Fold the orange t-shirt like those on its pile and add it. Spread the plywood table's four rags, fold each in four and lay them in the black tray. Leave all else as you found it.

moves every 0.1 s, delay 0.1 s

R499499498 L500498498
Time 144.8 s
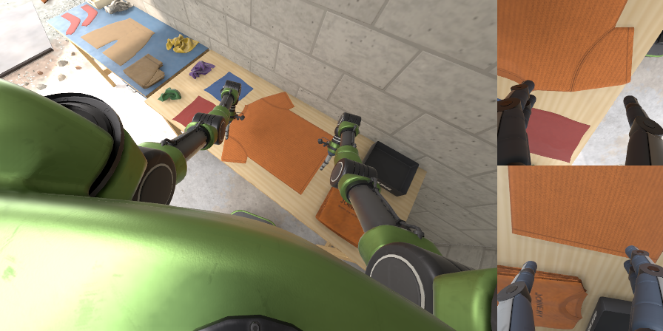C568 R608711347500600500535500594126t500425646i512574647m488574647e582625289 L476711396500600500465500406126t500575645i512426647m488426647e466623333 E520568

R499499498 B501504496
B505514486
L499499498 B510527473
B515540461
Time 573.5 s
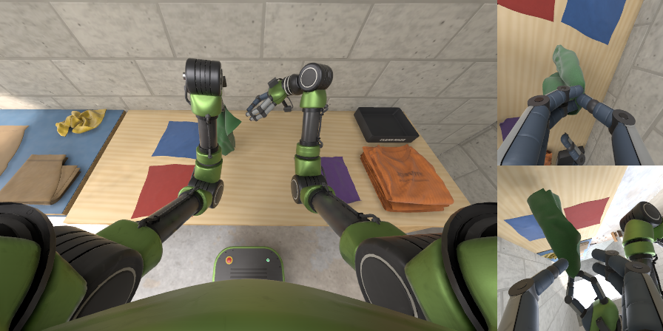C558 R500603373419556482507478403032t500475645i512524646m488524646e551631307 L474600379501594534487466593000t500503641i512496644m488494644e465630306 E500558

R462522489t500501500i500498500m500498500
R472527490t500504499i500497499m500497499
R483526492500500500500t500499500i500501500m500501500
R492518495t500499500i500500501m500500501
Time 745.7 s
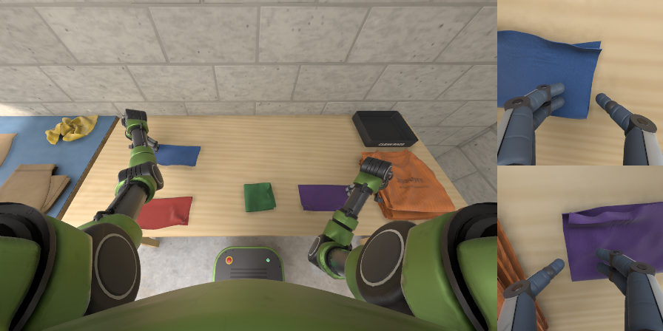C558 R628683325494600500400494501046t500468645i512531647m488531647e566654258 L365683391508600500401508507046t500532645i512469647m488469647e415620312 E500558

R500510498 L500509497
R500511498 L500510497
R500511498 L500511497
R500510499 L501509498
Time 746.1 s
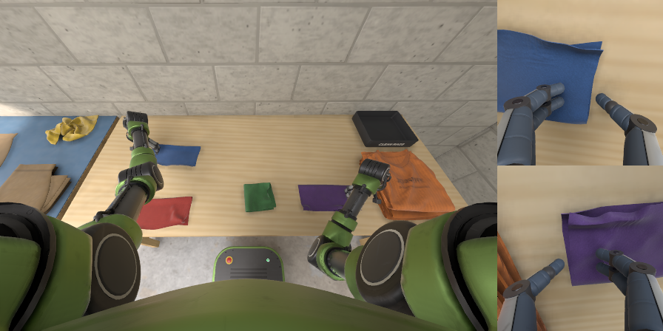C558 R628686324494600500400494502046t500468645i512531647m488531647e566654257 L365686391508600500401508507046t500532645i512469647m488469647e415620311 E500558

R500508499 L501507499
R500505499
Lt500501500
hold
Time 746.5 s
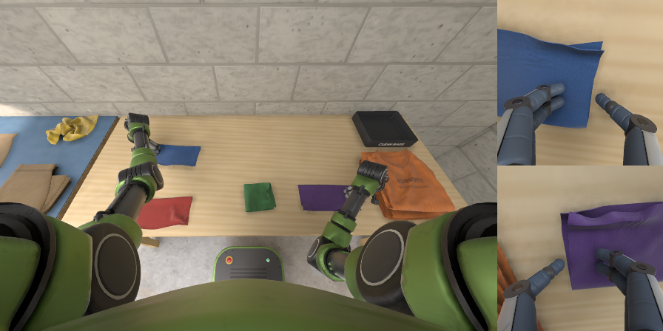C558 R628688325494600500400494501046t500468645i512531647m488531647e565654257 L365688391507600500400507507046t500532645i512469647m488469647e415620312 E500558

Rt500499501
Rt500498501 Lt500502501
hold
Rt500500501i500499500m500499500 Lt500501501m500501500
Lt500497500i500503500m500503500
R499503499 L502503499500500500500t500493499i500506499m500506499
Rt500505499i500496499m500497499 Lt500486497i500511498m500511498
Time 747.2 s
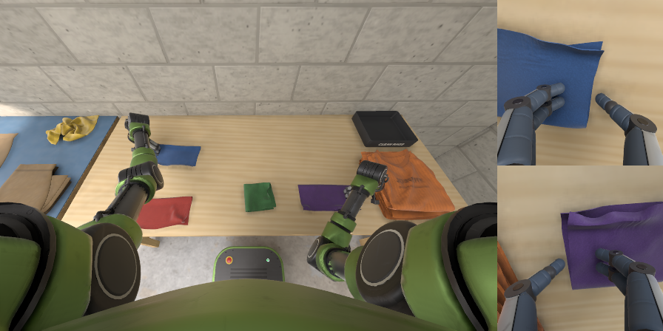C558 R628688325495600500400495501045t500469646i512530647m488530647e565654257 L365688391507600500400507507044t500531645i512470647m488470647e415620312 E500558

R498503499t500510498i500493499m500493499 L503503499t500485496i500511497m500511497
Rt500517495i500488497m500488497 Lt500487497i500510498m500510498
R498502499t500517495i500488497m500487497 Lt500507503i500496502m500496502
R498501499t500513496i500489497m500489497 L502499498t500512505
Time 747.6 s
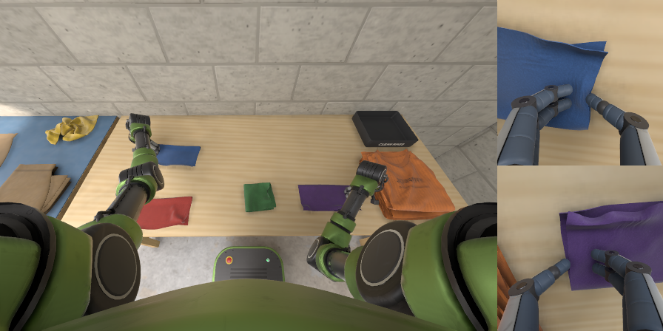C558 R628688324495600500400495501025t500480643i512522645m488522645e565654257 L366689391507600500400507507018t500516642i512481644m488481644e415620312 E500558

R499500499500500501500t500493503i500504502m500505502 L502500498500500499500i500493503
R498500499t500488505m500507503 Lt500509503i500497501m500498501
R498500500500500501500t500490504i500506503m500506503 L501503498t500504502i500501500
Rt500493503i500503502 L501503498499500499500t500498500i500504499m500503499
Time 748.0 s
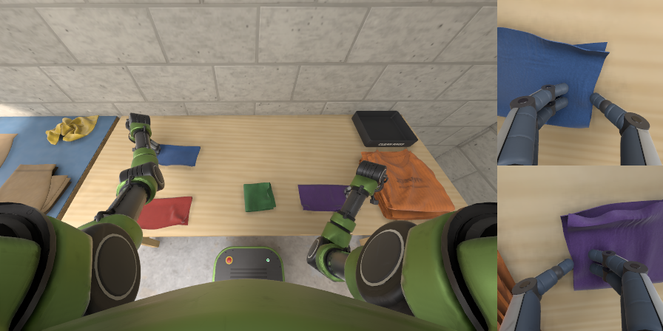C558 R627688325494600500400494501024t500481643i512521646m488522646e565654257 L366688391507600500400507507031t500523645i512475647m488475647e415621312 E500558

R499502500500500501500t500497502i500499501m500499501 Lt500494498i500507498m500507498
R499502499t500501501i500498500m500498500 L502504498499500498500t500488496i500511497m500511497
Rt500507498i500494498m500494498 Lt500486495i500510497m500511497
R498503500500500502500t500513495i500489496m500489496 L503502498500500498500t500483494i500513496m500513496
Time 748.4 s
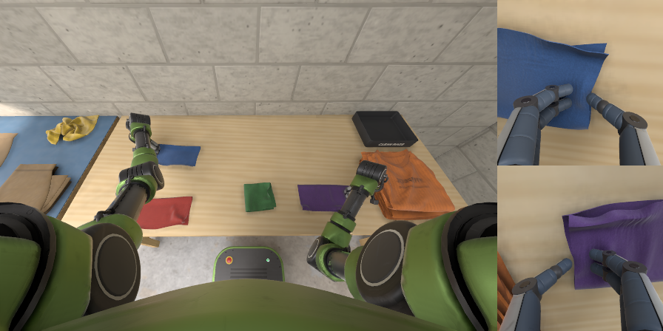C558 R627688325494600500400494502025t500480645i512521647m488522647e565654257 L366688391508600499401508507016t500515643i512483645m488483645e415620312 E500558

Rt500513496i500490497m500490497 Lt500490497i500509498m500509498
R498501499500500502500t500514494i500488496m500488496 L501500498500500499500t500495499
Rt500509497m500492498 L501499499500500499500t500499501i500503500m500502500
Rt500503500i500495500m500496500 L501500499t500502502i500500501m500500501
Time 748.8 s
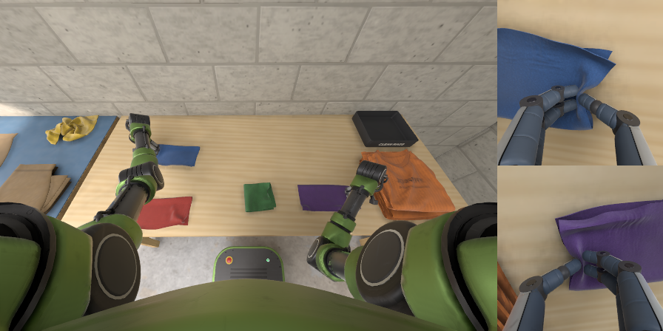C558 R627689324492600500400492502000t500493640i512511643m488510643e565654257 L367689391509600499401509507000t500506640i512489643m488490643e415620312 E500558

Rt500499502i500499501m500500501 Lt500503503i500499502m500499502
Rt500497502i500500501m500502501 Lt500504503i500498502m500498502
Rt500497502i500501501m500502501 Lt500504502
Rt500497502i500502501m500502502 Lt500503502
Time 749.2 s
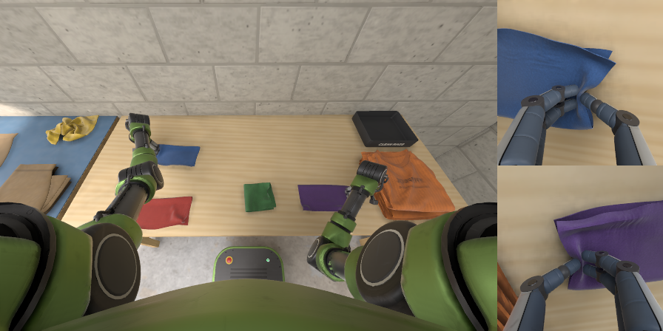C558 R626689325491600500400491502002t500491642i512511644m488511644e565654257 L367688391510600499401510507003t500509643i512489645m488489645e415620312 E500558

Rt500497502m500503502 Lt500503502i500498501m500498501
Rt500496502i500503502 Lt500504502
Li500498501
Lm500498501
Rm500502501
Li500498501
Rt500497502
R499502500500500501500t500496502i500502501m500502501 L501502499500500499500t500505502i500497501m500498501
Lt500506502
R499502499500500502500t500495502i500502501 L501502499500500498500
Rt500497501i500501500 L501502499t500504502
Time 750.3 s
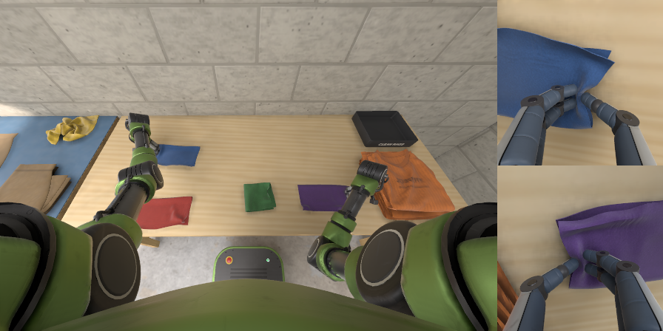C558 R626688325491600500400491502007t500489644i512513646m488514646e566654258 L367688391510599499401510507005t500510643i512487646m488488646e415620313 E500558

R499502499500500502500t500500501i500498499m500498499 L501502499t500505502i500500501m500499501
R498503500500500502500t500504498i500495498m500495498 L502502499500500499500t500501501i500501500m500501500
Rt500511495i500490496m500490496 Lt500494498i500507498m500507498
Rt500516492i500486495m500486495 L502502498500500499500t500487494i500512495m500512495
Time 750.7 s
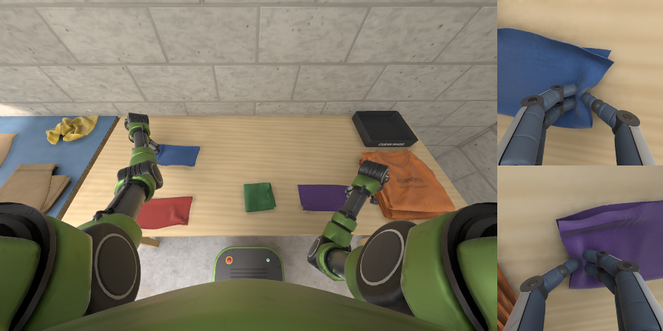C558 R626688325489599500401489502003t500491643i512511645m488511645e566654258 L367688391512599499401512507006t500510644i512487646m488488646e414619313 E500558

R498501499i500488495 L502502498t500486494i500512495m500512495
R499501499500500501500i500489496m500490496 Lt500490496i500509497m500509497
Rt500512494 Lt500492496i500507497m500508497
Rt500514493i500488495m500489495 Lt500490496i500509497m500509497
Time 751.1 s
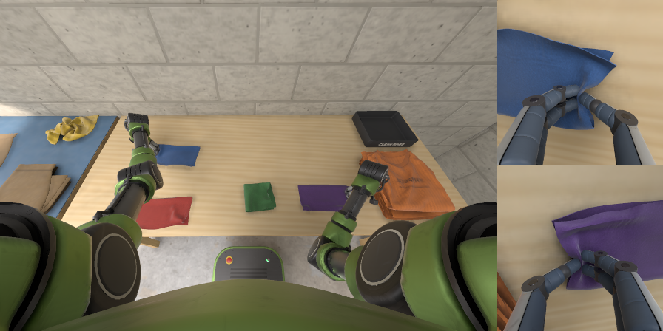C558 R626688325488599500401488502000t500492642i512509645m488508644e566654258 L368688391512599499401512507000t500507643i512490645m488491645e414620312 E500558

Rt500517491i500486494m500487494 L502501499t500487493i500511495m500511495
R499501499i500485494 Lt500484491i500514494m500514494
Rt500518491 Lt500482490i500515493m500515493
R498501499 L502501499
Ri500485493 Lm500515493
Rt500518490m500486494 Li500515493
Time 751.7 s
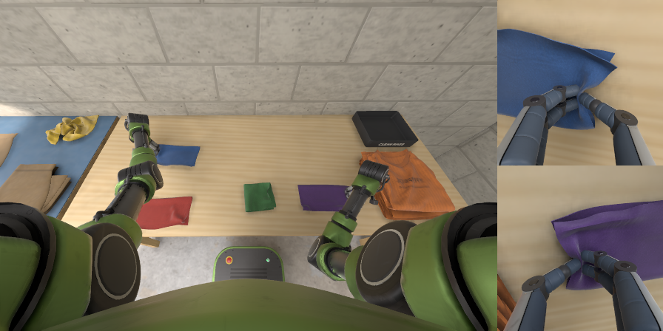C558 R626688325488599500401488502000t500493642i512509645m488508644e566654258 L368688391512599499401512507000t500507643i512491645m488492645e415620312 E500558

hold
hold
R499498500500500499500 L502499499500500501500
R498495500 L503496499
R496491500500500498500 L504491499500500503500
